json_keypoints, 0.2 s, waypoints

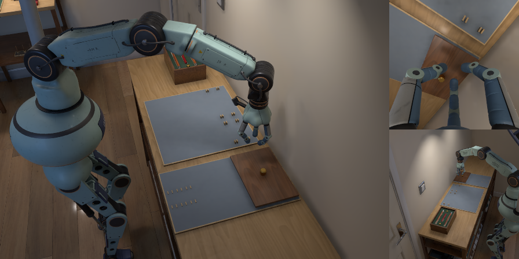R 599 -327 114, 0 0 -100, 100 0 0, 31, tips 0 -23 147, 20 12 147, -20 11 147. Base. Camera 179 -1108 952, 19 71 -67, 96 -29 -3
{"arm": {"points": [599.2, -327.0, 233.9, 574.1, -326.8, 113.9, 624.8, -326.9, 114.0], "thumb": [0.0, -23.3, 146.7], "index": [20.4, 11.7, 146.9], "middle": [-20.3, 11.4, 146.9]}, "base": [0.0, 0.0, 0.000]}

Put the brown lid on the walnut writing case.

{"arm": {"points": [598.7, -326.8, 234.2, 573.7, -326.6, 114.1, 624.2, -326.8, 114.2], "thumb": [0.0, -23.1, 146.7], "index": [19.9, 12.1, 146.8], "middle": [-20.2, 12.2, 146.8]}, "base": [-0.8, -28.7, 0.000]}
